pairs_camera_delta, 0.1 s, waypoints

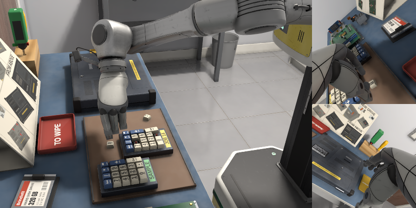R -11 -363 1150, -2 84 54, -97 11 -20, 104, tips 9 -10 133, 25 112 135, 7 113 135, -11 113 131. L -114 70 849, -2 84 54, -14 -53 83, 8, tips 17 -33 123, 18 -68 124, 7 -47 80, -11 -43 71. Camera 569, 2 -84 -54

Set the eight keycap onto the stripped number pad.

R: position x=-1 y=+0 z=+0 rotation rx=+0.0 ry=-0.1 rz=+0.1 | L: position x=+0 y=+22 z=+13 grip=+1 thumb thumb_x=+0 thumb_y=+0 thumb_z=+0 index index_x=+0 index_y=+0 index_z=+0 middle middle_x=+0 middle_y=+0 middle_z=-1 ring ring_x=+0 ring_y=+0 ring_z=+0
